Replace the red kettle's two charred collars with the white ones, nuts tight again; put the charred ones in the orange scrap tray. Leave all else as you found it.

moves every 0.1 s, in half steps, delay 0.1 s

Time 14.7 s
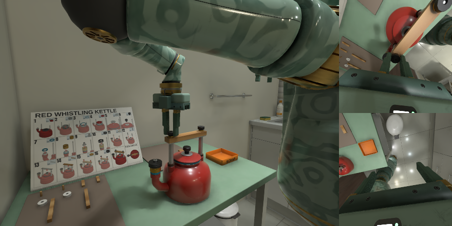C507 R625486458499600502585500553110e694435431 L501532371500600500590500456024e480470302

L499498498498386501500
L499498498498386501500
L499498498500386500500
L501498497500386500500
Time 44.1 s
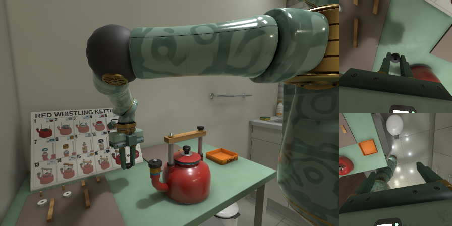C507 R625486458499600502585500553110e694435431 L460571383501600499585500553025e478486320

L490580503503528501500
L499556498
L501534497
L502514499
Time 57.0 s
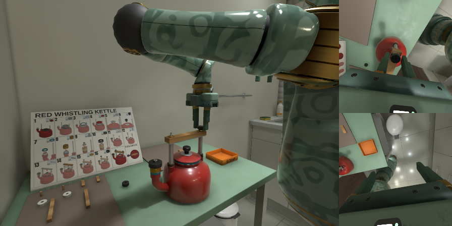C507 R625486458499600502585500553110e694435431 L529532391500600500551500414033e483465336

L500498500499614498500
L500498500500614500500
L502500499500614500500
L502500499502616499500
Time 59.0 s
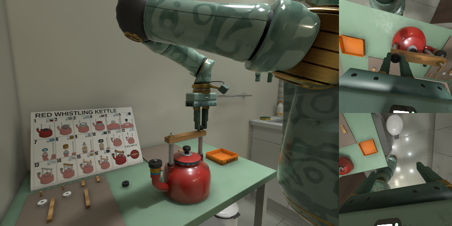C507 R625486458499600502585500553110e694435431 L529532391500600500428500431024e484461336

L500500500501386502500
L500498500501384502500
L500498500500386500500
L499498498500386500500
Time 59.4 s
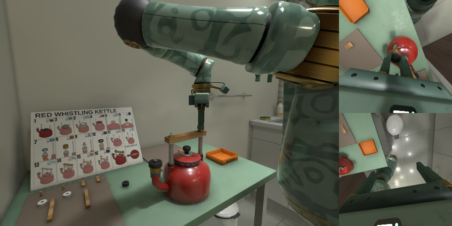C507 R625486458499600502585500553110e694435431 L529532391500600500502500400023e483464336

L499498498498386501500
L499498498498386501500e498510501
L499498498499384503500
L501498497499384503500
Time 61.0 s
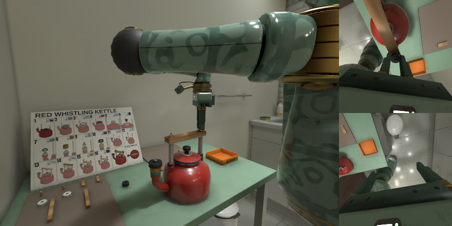C507 R625486458499600502585500553110e694435431 L529532391500600500479500598023e481479336

L501498497498386501500
L501498497500394500500
L501498497500432500500
L500498500500474500500
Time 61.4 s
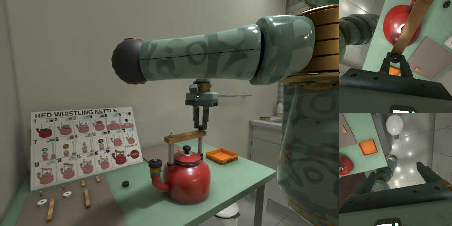C507 R625486458499600502585500553110e694435431 L529532391500600500416500555023e481484336

hold
L500498500500500500500
L499498498500508500510
L501498497500546500500
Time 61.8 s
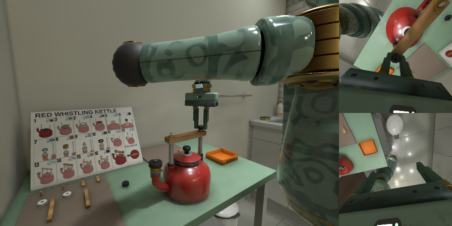C507 R625486458499600502585500553110e694435431 L529532391500600500414500551026e481483336

L501500497500588500500
L500500500499610498500
L500498500499614498500
L500498500500616500500
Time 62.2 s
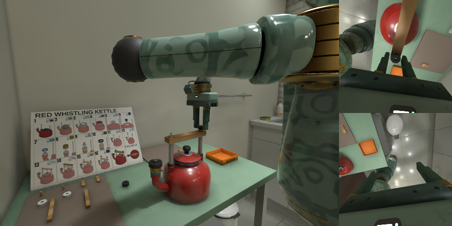C507 R625486458499600502585500553110e694435431 L529532391500600500460500592033e481479336

L502500499500616500500
L502500499500612500500
L500498500502612499500
L499498498499614498500
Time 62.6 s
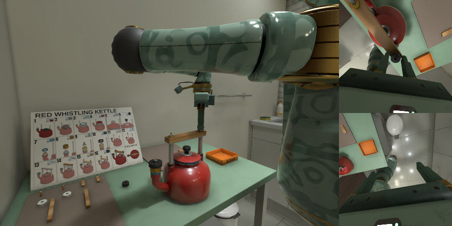C507 R625486458499600502585500553110e694435431 L529532391500600500541500591033e481475336

L499498498500614500500e501472496
L500498500500614500500
L502498499500614500500
L500500500499614498500
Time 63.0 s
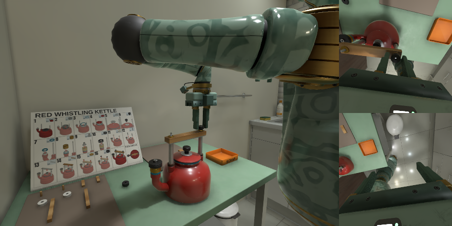C507 R625486458499600502585500553110e694435431 L529532391500600500592500540033e482471336

L499500498499614498500
L499498498501614497500
L502498499501614497500
L500500500500614500500
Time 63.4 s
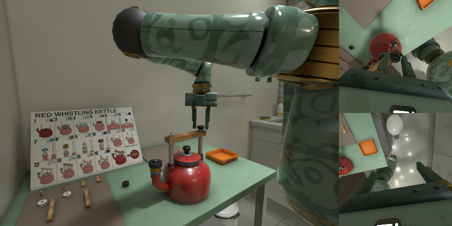C507 R625486458499600502585500553110e694435431 L529532391500600500586500450033e483467336

L500500500500614500500
L500498500500614500500
L502498499499614498500
L501498497499614498500
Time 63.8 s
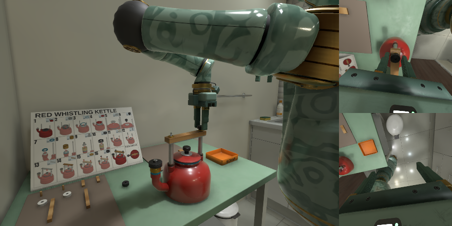C507 R625486458499600502585500553110e694435431 L529532391500600500522500402033e483464336

L499500498500614500500e504482499
L500500500502616499500
L502500499499614498496
L500498500499614498500
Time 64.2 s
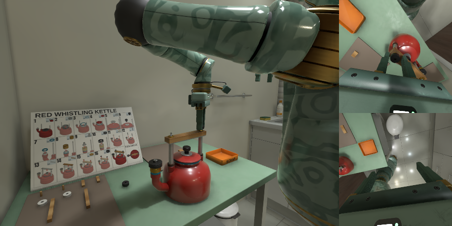C507 R625486458499600502585500553110e694435431 L529532391500600500442500418033e484461336

L500498500500606500496
L499498498500568500500
L499500498500526500496
hold
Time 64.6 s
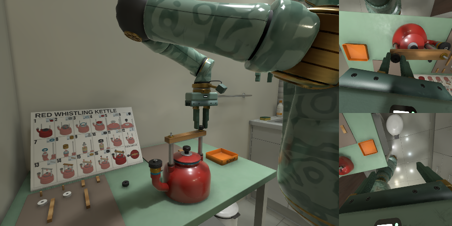C507 R625486458499600502585500553110e694435431 L529532391500600500406500467024e485459336

L500500500500500500496
hold
L500500500500500500496
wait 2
L500500500500452500500
L500500500501406502500e497504499
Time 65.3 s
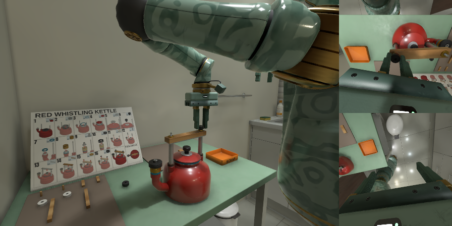C507 R625486458499600502585500553110e694435431 L529532391500600500410500456024e484459336

L500500500501386502500
L499500498500386500500
L499500498500386500500
L499500498498386501505
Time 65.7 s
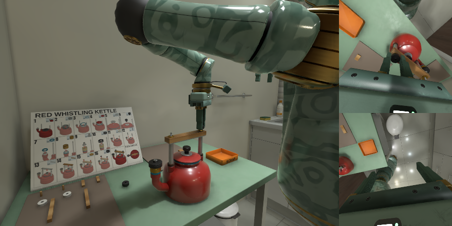C507 R625486458499600502585500553110e694435431 L529532391500600500471500404024e484462336

L499500498498384501500
L499500498500386500500
L499500498501386502500
L499500498501384502500
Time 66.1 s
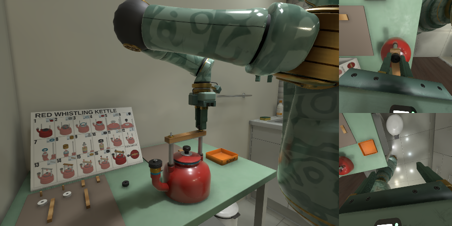C507 R625486458499600502585500553110e694435431 L529532391500600500552500414024e483465336

L499500498498386501500
L499500498498386501500e498510501
L499500498500386500500
L499500498501386502500
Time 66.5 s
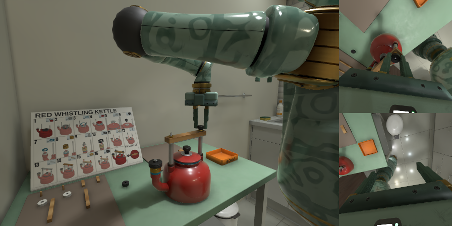C507 R625486458499600502585500553110e694435431 L529532391500600500598500481024e482468336

L501500497499386503500
L501500497499386503500
L501500497498386501500
L501500497498386501500
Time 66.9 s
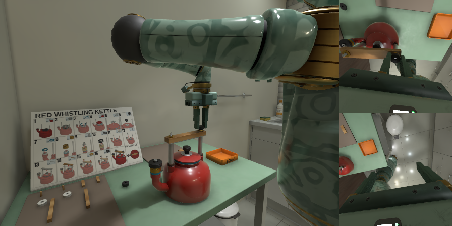C507 R625486458499600502585500553110e694435431 L529532391500600500586500551024e482471336

L501500497498386501500
L501500497498386501500
L501500497498384501500
L501498497498384501500
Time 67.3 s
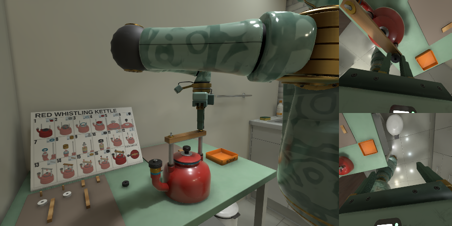C507 R625486458499600502585500553110e694435431 L529532391500600500521499598024e481476336

L501498497498386501500
L502498499498386501500
L502498499498386501500e502516506
L502498499500394500500
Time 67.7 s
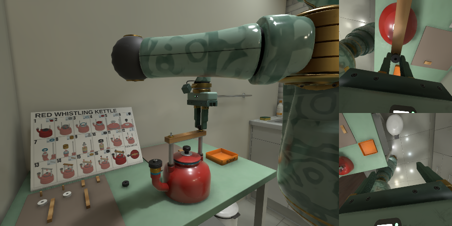C507 R625486458499600502585500553110e694435431 L529532391500600500433500574024e481481336

L500498500500432500500
L500498500500474500500
hold
hold
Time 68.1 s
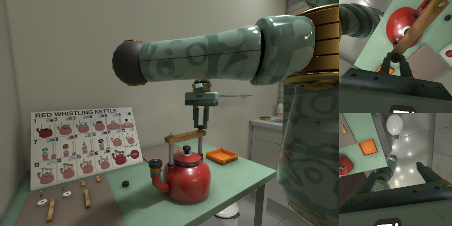C507 R625486458499600502585500553110e694435431 L529532391500600500414500551023e481483336

L502500499500546500510
L502500499500592500500
L500498500500614500500
L499498498500614500500
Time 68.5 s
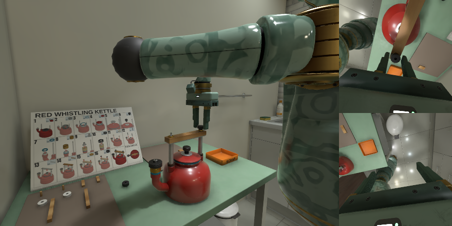C507 R625486458499600502585500553110e694435431 L529532391500600500451500587034e481480336

L499500498499614498500
L499500498499614498500
L500498500500616500500
L502498499502616499500
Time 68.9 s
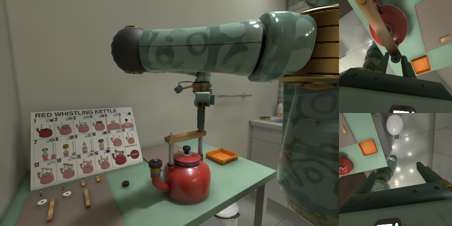C507 R625486458499600502585500553110e694435431 L529532391500600500532500595034e481476336

L502498499502614499500
L499500498500614500500e501472496
L499500498500614500500
L500498500499614498500
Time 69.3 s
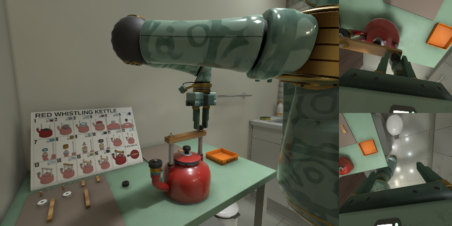C507 R625486458499600502585500553110e694435431 L529532391500600500592500540034e482470336

L502498499499612498500
L500498500500612500500
L499500498500614500500
L502500499499614498500
